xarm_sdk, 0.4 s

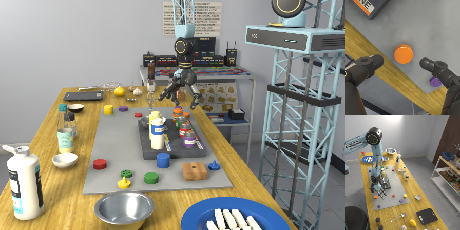R 381 -277 979, 0 1 -100, 42 -91 -1, 65, tips 0 -46 171, 30 124 157, 0 42 170, -30 123 159. Base. Camera 1219 1116 1455, -46 -83 -31, -88 48 2
arm.set_servo_cartesian([381.5, -276.9, 978.9, -179.6, 0.0, 24.8])
arm.set_gripper_position(361)
arm.move_thumb(0.0, -46.1, 170.7)
arm.move_index(30.3, 124.0, 157.2)
arm.move_middle(0.0, 41.8, 170.4)
arm.move_ring(-30.3, 122.8, 158.7)
base.move(0.0, 0.0, 0.0)

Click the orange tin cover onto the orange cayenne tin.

arm.set_servo_cartesian([370.8, -287.3, 953.6, -179.8, 0.0, 24.6])
arm.set_gripper_position(346)
arm.move_thumb(0.0, -44.1, 168.7)
arm.move_index(30.3, 123.5, 157.6)
arm.move_middle(0.0, 41.7, 170.0)
arm.move_ring(-30.3, 126.0, 156.4)
base.move(0.1, 0.0, 0.0)
